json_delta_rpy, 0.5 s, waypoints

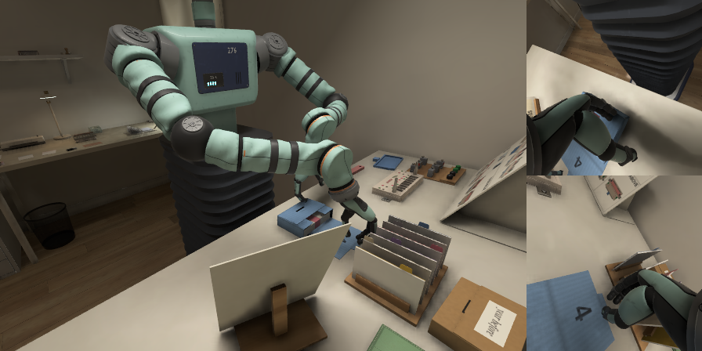R 525 15 35, -18 -8 -98, 88 43 -20, 14, tips 14 29 102, 18 53 104, 3 57 104. L 343 94 62, 15 42 -90, 26 86 44, 61, tips 13 -3 104, 18 -77 105, 3 -76 105. Base. Camera 749 -455 422, -69 60 -41, 68 73 -6

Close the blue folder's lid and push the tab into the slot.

{"right": {"position": {"x": -6.9, "y": -37.1, "z": 0.0}, "rotation": {"roll": -3.6, "pitch": 7.3, "yaw": -0.2}, "grip": 0.55, "thumb": {"thumb_x": -0.9, "thumb_y": -19.6, "thumb_z": 2.1}, "index": {"index_x": 0.0, "index_y": 16.1, "index_z": 1.3}, "middle": {"middle_x": 0.0, "middle_y": 12.8, "middle_z": 1.0}}, "left": {"position": {"x": -0.1, "y": 2.3, "z": -5.2}, "rotation": {"roll": 0.9, "pitch": -0.3, "yaw": -0.2}, "grip": 0.82, "thumb": {"thumb_x": -0.1, "thumb_y": -0.6, "thumb_z": 0.0}, "index": {"index_x": -0.1, "index_y": -7.9, "index_z": -0.7}, "middle": {"middle_x": -0.1, "middle_y": -0.2, "middle_z": -0.8}}, "base": {"forward": 0.2, "left": -0.5, "turn_left": 0.0}}
